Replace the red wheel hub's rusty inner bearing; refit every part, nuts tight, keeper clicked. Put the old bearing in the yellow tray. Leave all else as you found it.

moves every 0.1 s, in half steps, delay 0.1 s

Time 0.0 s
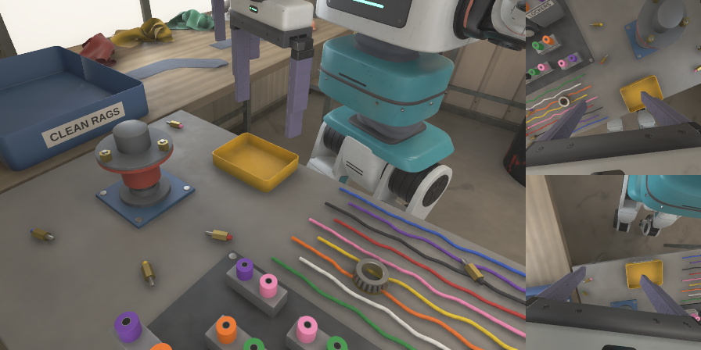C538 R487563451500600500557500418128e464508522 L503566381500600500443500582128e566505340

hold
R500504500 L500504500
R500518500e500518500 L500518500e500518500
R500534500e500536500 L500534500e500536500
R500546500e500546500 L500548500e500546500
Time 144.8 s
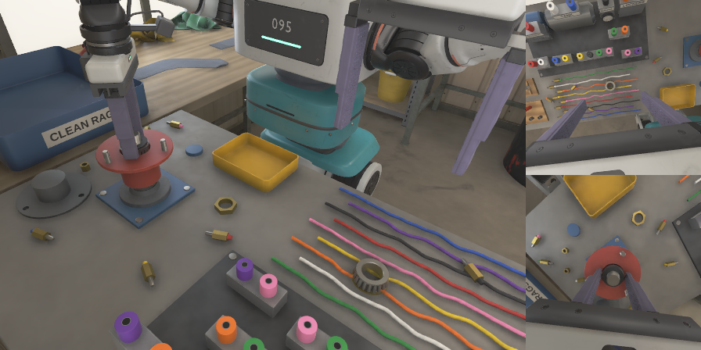C538 R444587389500600499512499401051e416526459 L540552339500600500423500564128e606516357

R500500500500500500490
R500500500500500500490
R500500500500500500490
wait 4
R500488500
R500474500
R502448499
R502432499
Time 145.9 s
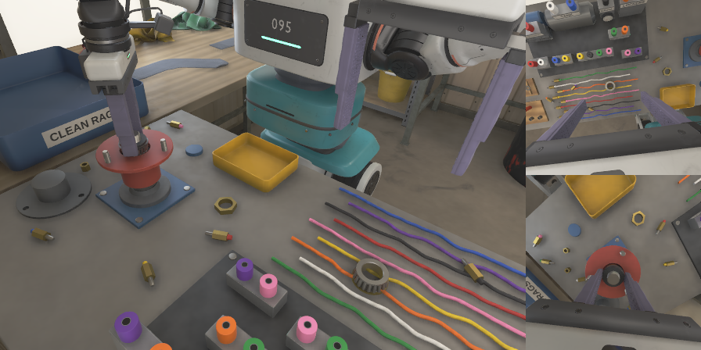C538 R444584389500600500513500401051e417524459 L540552339500600500423500564128e606516357

R506428493
R513448484e525472483
R525476461e536482463
R540500441e545494443
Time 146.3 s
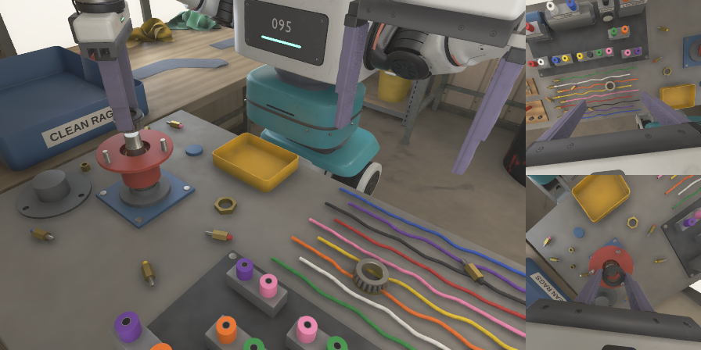C538 R447571385500600499513499401051e422519454 L540552339500600500423500564128e606517357

R553514425
R557522419
R554540422
R548560434
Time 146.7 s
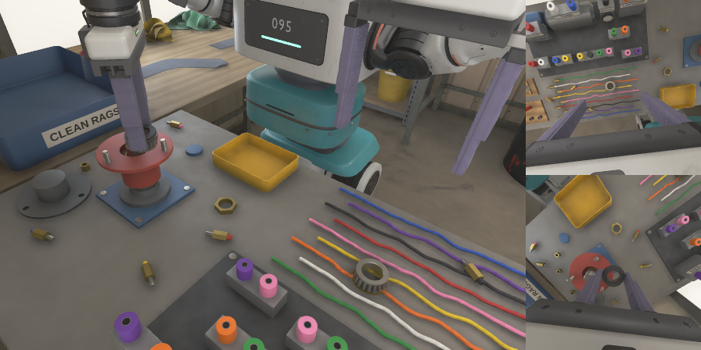C538 R457575370500600500512500401051e436521439 L540552339500600500423500564128e606516357

R532580453
R519596472
R507604486
R501600497
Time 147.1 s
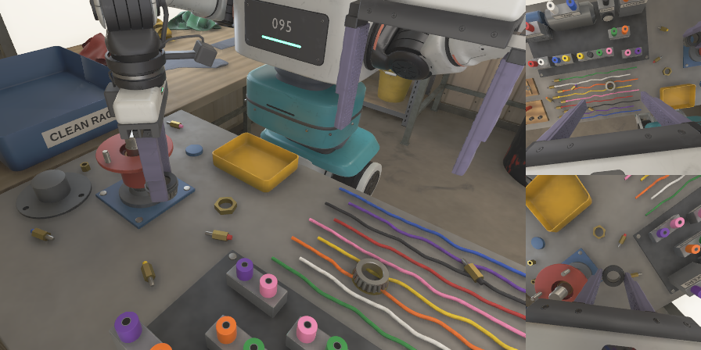C538 R463593361500600500512500401051e439532432 L540552339500600500423500564128e606516357

R500582500
R500562500
R500542500
R500526500
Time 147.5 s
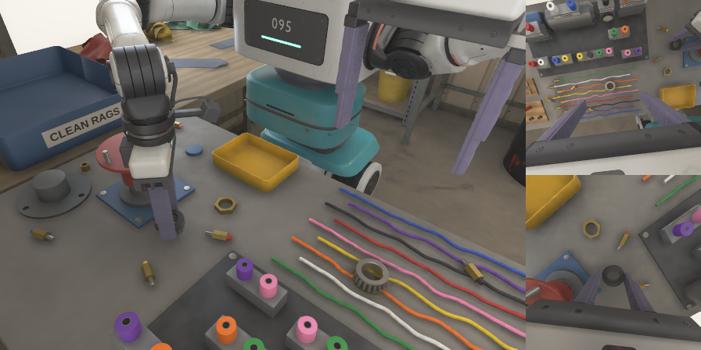C538 R463610360500600499512499401051e438539432 L540552339500600500423500564128e606516357

R500512500
R500504500500500500514
hold
hold
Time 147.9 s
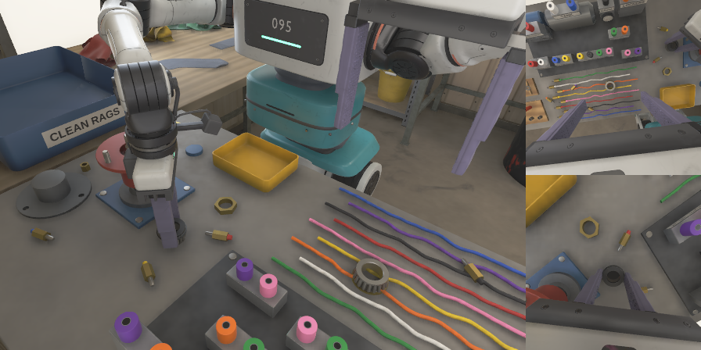C538 R463613360500600499512499401055e438540431 L540552339500600500423500564128e606516357

hold
hold
hold
R500484500
R500466500
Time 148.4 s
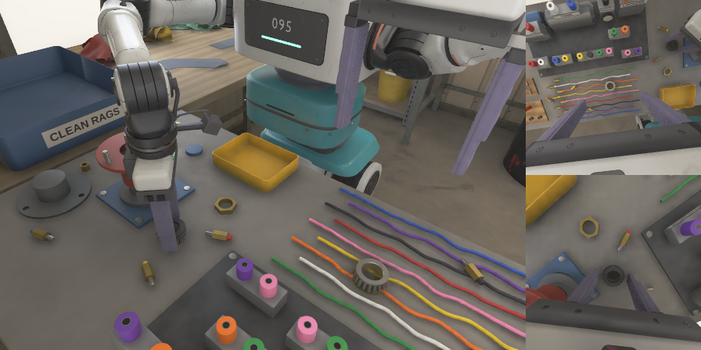C538 R463611360500600499512499401065e438539431 L540552339500600500423500564128e606516357

R500440500
R500418500502500499500
R500402500
R499398503502500499500
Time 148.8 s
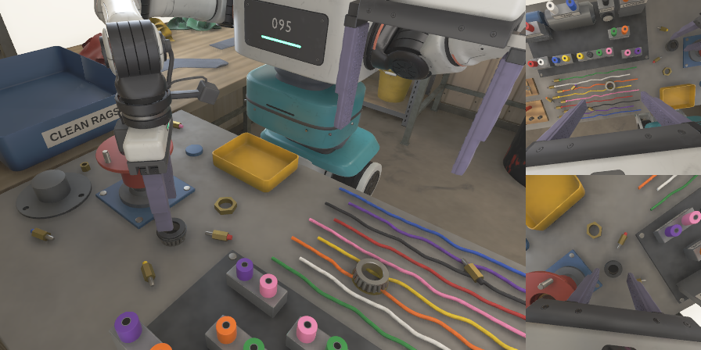C538 R463595360500600500512500401065e440531432 L540552339500600500423500564128e606516357

R493410509502504495500
R488428518503510486529e491466519
R479452533503518477500e460482534
R473472542503526471500
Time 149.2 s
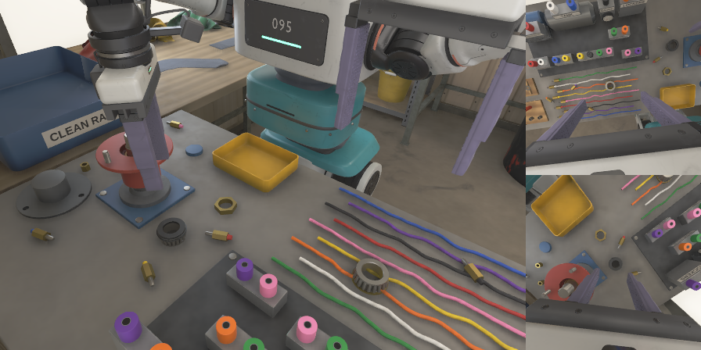C538 R460578366513599500502500400065e437524436 L540552339500600500423500564128e606517357

R470486548501528467500
R468492547498528466500
R470492546498528464500
R470492546496528465500
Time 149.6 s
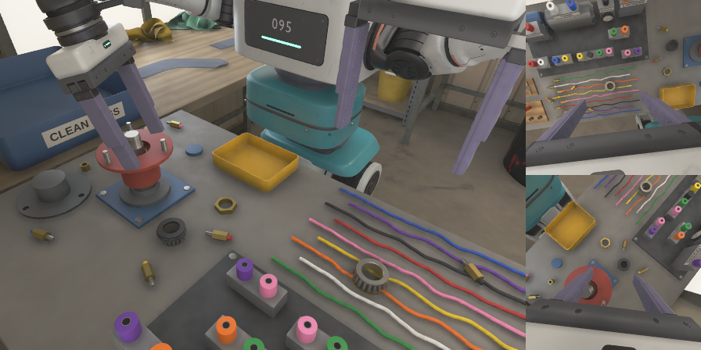C538 R454576375534594494483500401094e420529451 L540552339500600500423500564128e606517357

R467492545494528466500
R466490543492528466500
R465490541490528467500
R465490541488528466500
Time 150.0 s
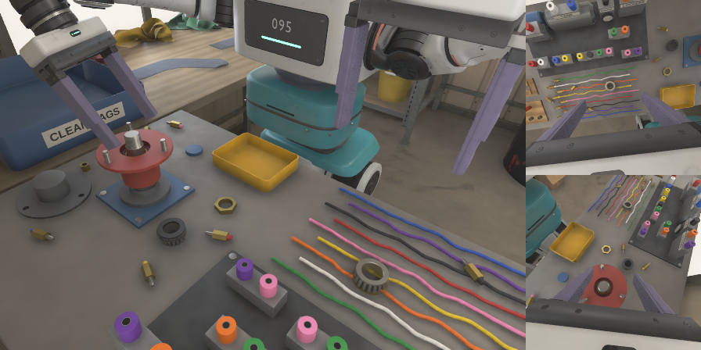C538 R447574384554581478462500407094e407538472 L540552339500600500423500564128e606517357

R464492542486528467500
R464494542485528470500
R463498540483528470500
R462504538483526470500
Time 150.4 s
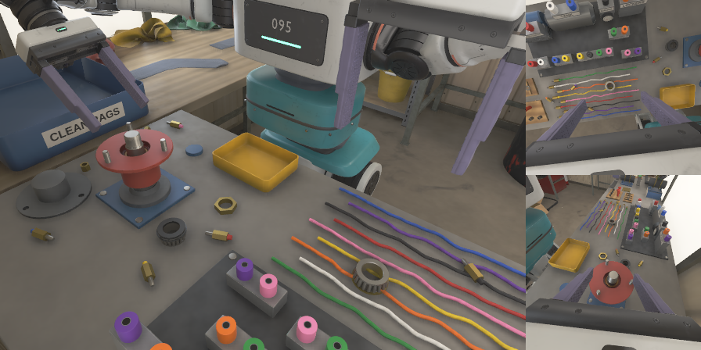C538 R439573394563563456443499418094e403547496 L540552339500600500423500564128e606517357

R464518537482524473500
R467534534484522478500
R478556520489514485500e512524558
R491574508495506493500e507520527
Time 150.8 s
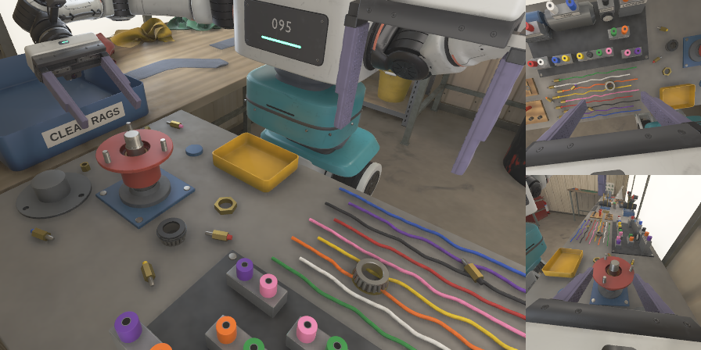C538 R432580401564547439431500428094e405555515 L540552340500600500423500564128e606516357

R499574503497502499500e503518507
R502562499e502512504
R512544488e499510492
R528532473
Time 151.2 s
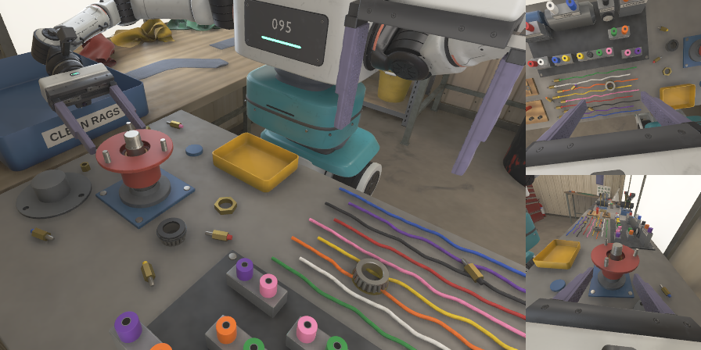C538 R433594400564545437430500429094e406558515 L540552339500600500423500564128e606517357

R542530462
R546532456
R544530459
R536526467
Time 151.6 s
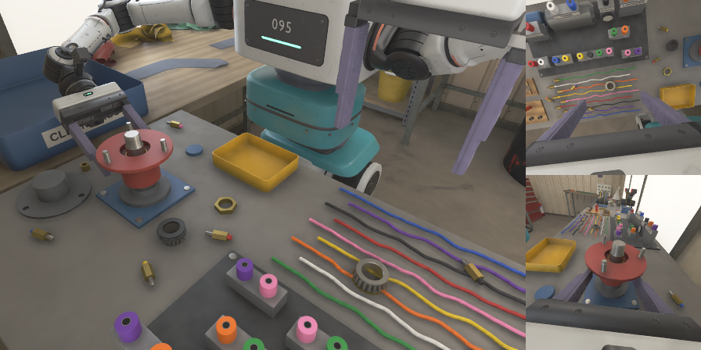C538 R443601390564545438430500428094e404561507 L540552339500600500423500564128e606517357

R526518476
R520512481
R511508491
R503504497500500500460
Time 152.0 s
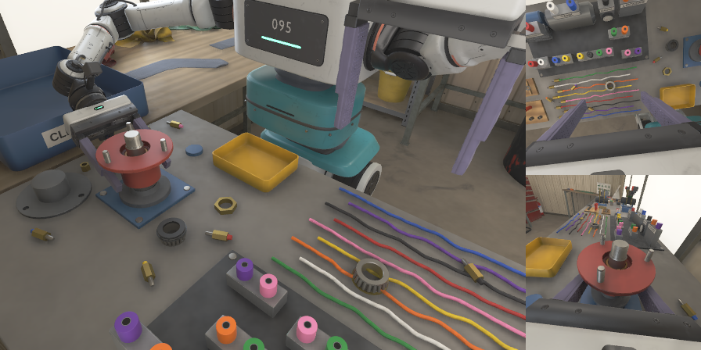C538 R447604387564546438430500428094e404563503 L540552339500600500423500564128e606517357

R498500501500500500460
R500498500500500500460
hold
R500500500500500500460
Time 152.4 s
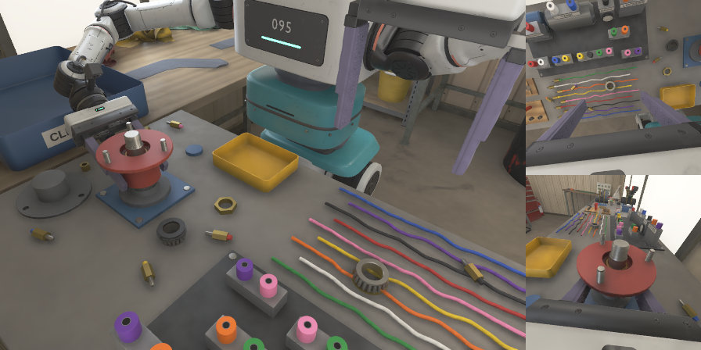C538 R446603387564546438430500429071e404563503 L540552339500600500423500564128e606517357

R500500500500500500490
R500500500500500500490
R500500500500500500490
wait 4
R500498500
R501494497
R501486497
R501476497 L498500501500500500460
R501456497 L490502507500500500460
R499436498 L474504516500500500460
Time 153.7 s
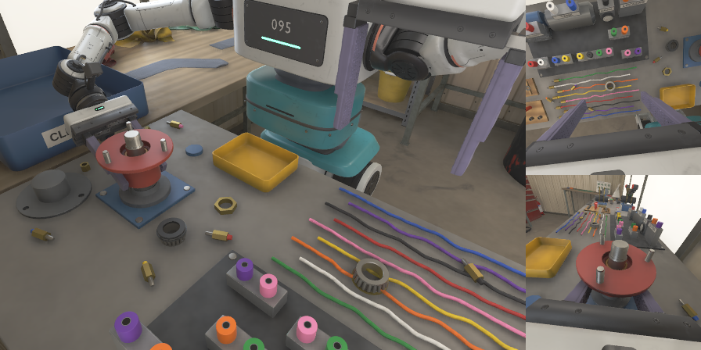C538 R447602386564547439430501428071e404562503 L539552339500600500423500563128e605516357

R496420502 L450510526
R498416501 L431516536500500500460
R498412501 L418520542500500500466e446470495
R499414503 L412520544e437468496
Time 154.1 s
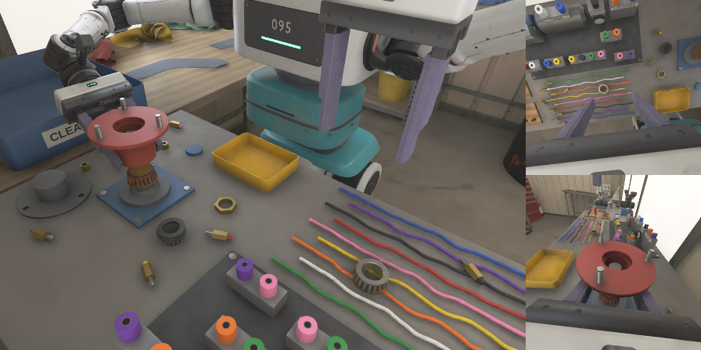C538 R446585386563547438430500428071e403556503 L525556347501600500423501564088e595511355

R499420503 L409520546e431472497
R498434505 L408520549e428476499
R492452517 L409520546e422480501
R485468530 L409520546e419484504
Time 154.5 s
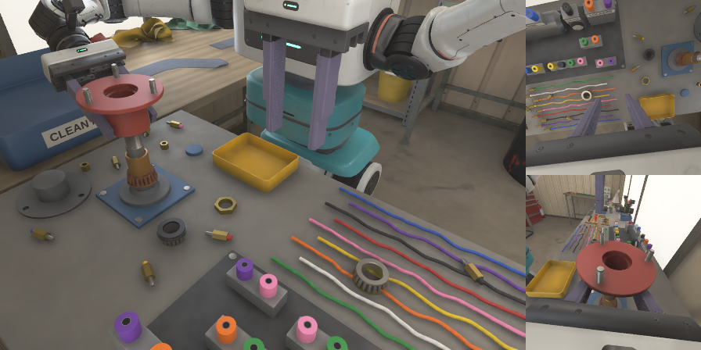C538 R446573387563546438430500428071e403551504 L507560356501600500423501563055e578505355

R480484550 L409520546e416486508
R477490562 L409520548e416490512
R473494573 L409520548e414494518
R469498581499500498500 L409520546e414500522
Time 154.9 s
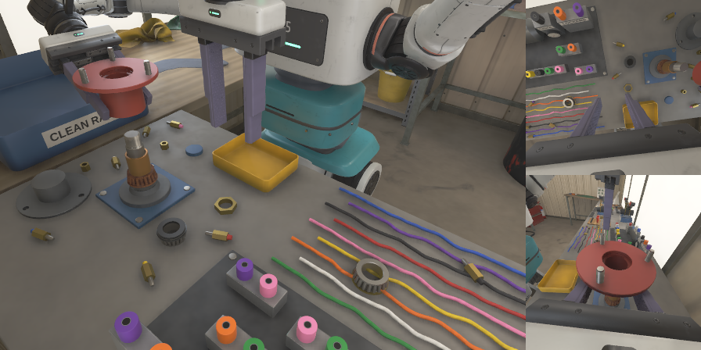C538 R442571398563546438430500429071e406551517 L487564366501600500423501563055e559503359

R468498583 L409520546e413504525
R470496583 L409520546e412510529
R469496581 L409520546e414512537
R470498578 L411520545e413518542
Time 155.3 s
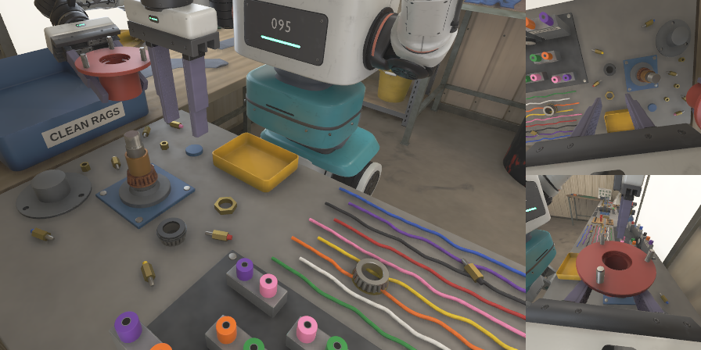C538 R435571416563546438430500429071e412551532 L467569377501600500423501564055e538505366

R475496568 L411520545499500503500e416522547
R481496556 L416522543e421526549
R487496540 L434528533e437528540
R491496525 L455538522e456528525
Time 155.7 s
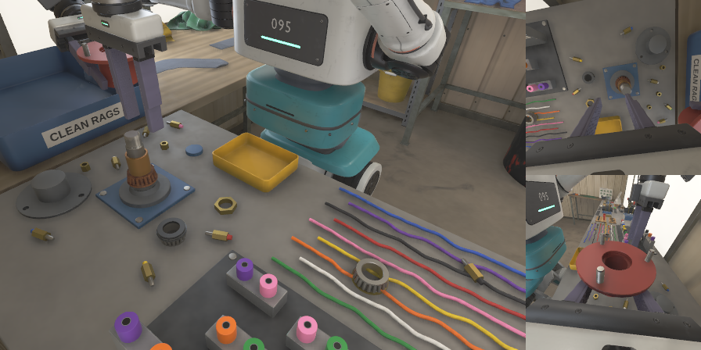C538 R430572431563546438430500429071e418549541 L447575388501600500423501563055e521511377

L477558508e479528502
R499492503 L492574501e492528486
L500572500e497524484
R501492502 L503560501
